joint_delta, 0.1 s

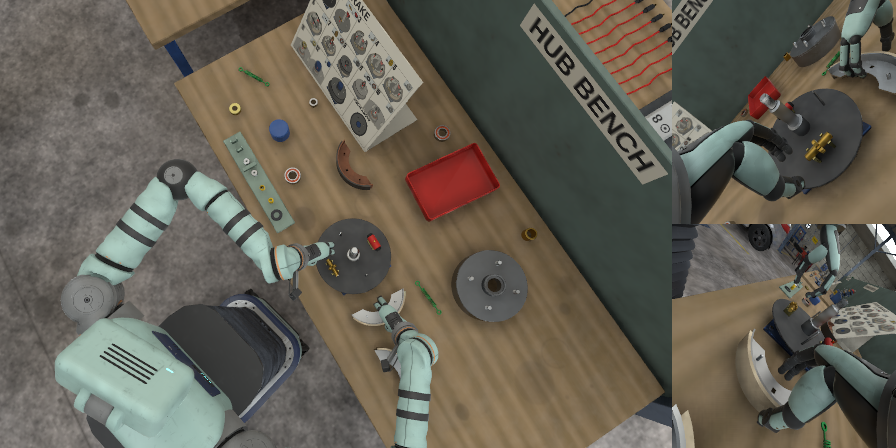R joints 54 75 -50 100 123 -63 -27, 503 -262 35, 0 0 -100, 34 94 0, 51, tips 13 7 105, 20 70 106, 5 71 105. L joints 96 37 -80 109 79 -90 110, 493 -30 94, -1 1 -100, -96 28 1, 30, tips 13 -18 104, 20 -61 105, 5 -61 105. Torso joints 200. Base. Camera 429 -155 1235, 13 13 -98, 69 -72 0

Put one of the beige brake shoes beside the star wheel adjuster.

R490493499493491509489496t500503500i500498500m500497500 L485603522573513529434500t500500500i500500500m500500500 B500500500
